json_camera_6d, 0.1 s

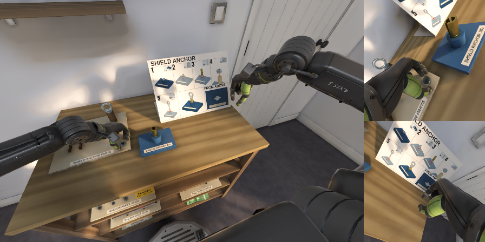R 209 -81 513, 0 70 72, -33 -68 66, 9, tips 15 30 124, 15 63 125, 7 44 74, -10 40 66, -21 39 60. L -257 94 574, 1 71 71, -23 69 -69, 38, tips 15 -21 124, 24 -73 125, 6 -73 125, -10 -40 66, -22 -39 59. Base. Camera 498, 0 -70 -71
{"right": {"position": [0.209, -0.081, 0.513], "rotation": [-0.944, 0.236, -0.232, -0.331, -0.677, 0.657], "gripper": 0.009, "thumb": [0.015, 0.030, 0.124], "index": [0.015, 0.063, 0.125], "middle": [0.007, 0.044, 0.074], "ring": [-0.010, 0.040, 0.066], "little": [-0.021, 0.039, 0.060]}, "left": {"position": [-0.257, 0.094, 0.574], "rotation": [0.973, 0.159, -0.168, -0.231, 0.689, -0.687], "gripper": 0.038, "thumb": [0.015, -0.021, 0.124], "index": [0.024, -0.073, 0.125], "middle": [0.006, -0.073, 0.125], "ring": [-0.010, -0.040, 0.066], "little": [-0.022, -0.039, 0.059]}, "base": [0.000, 0.000, 0.000]}

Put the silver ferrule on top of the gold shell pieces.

{"right": {"position": [0.209, -0.081, 0.513], "rotation": [-0.944, 0.237, -0.231, -0.331, -0.677, 0.657], "gripper": 0.009, "thumb": [0.015, 0.030, 0.124], "index": [0.015, 0.063, 0.126], "middle": [0.007, 0.044, 0.074], "ring": [-0.010, 0.040, 0.066], "little": [-0.021, 0.039, 0.060]}, "left": {"position": [-0.257, 0.094, 0.574], "rotation": [0.973, 0.158, -0.169, -0.231, 0.690, -0.686], "gripper": 0.028, "thumb": [0.015, -0.025, 0.124], "index": [0.024, -0.068, 0.125], "middle": [0.006, -0.069, 0.125], "ring": [-0.010, -0.040, 0.067], "little": [-0.021, -0.039, 0.060]}, "base": [0.000, 0.000, 0.000]}
